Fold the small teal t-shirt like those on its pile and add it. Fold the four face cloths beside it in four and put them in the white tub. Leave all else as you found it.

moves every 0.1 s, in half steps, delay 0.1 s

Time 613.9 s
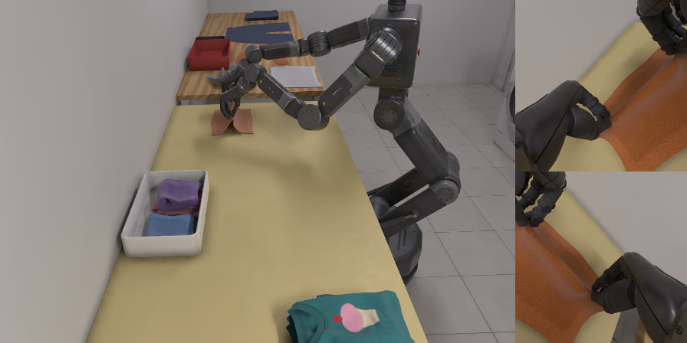C532 R461688704492600499405492470000t516534625i522549625m503548626r487547621l472549609e563636732 L463688660492600499598507482000t518463625i522448626m508450626r487453622l472451609e546668605

hold
R503480500501502502500 L503480500500502503500
R506464500501504504500 L504462502501504504500
R508446501501506507500 L503444500500506506500
R513440500500506506500 L504440502500506506500
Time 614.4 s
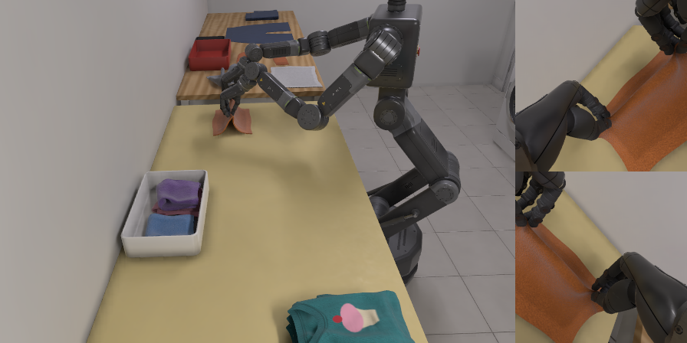C532 R461686704491600500405492471000t516534625i522549625m503548626r487547621l472549609e563636734 L463686660491600499598508481000t518463625i522448626m508450626r487453622l472451609e545667605

R516436500499508508500 L503436503501508507500
R518442500499508508500 L505442503501510507500
R523452499501512507500 L504450502502512509500
R524458498501516507500 L504458502502516509500
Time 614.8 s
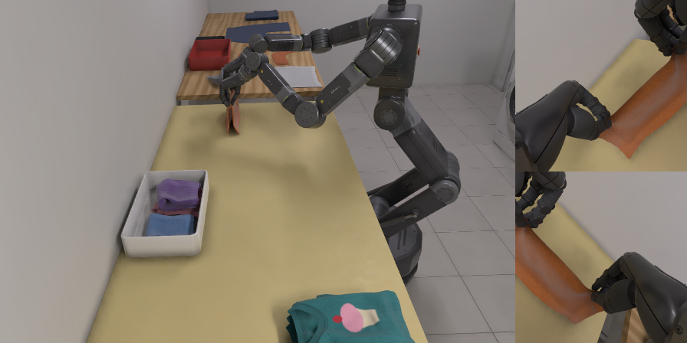C532 R463673704485599500404486476000t516534625i522549625m503548626r487547621l472549609e566635741 L464673661486599500596513475000t518463625i522448626m508450626r487453622l472451609e543665604

R531466497501522507500 L504466502502520509500
R539470496502524509500 L505468503502524509500
R544472496502526509500e514508522 L507472502502526509500
R549474495502526509500 L507474502502526509500
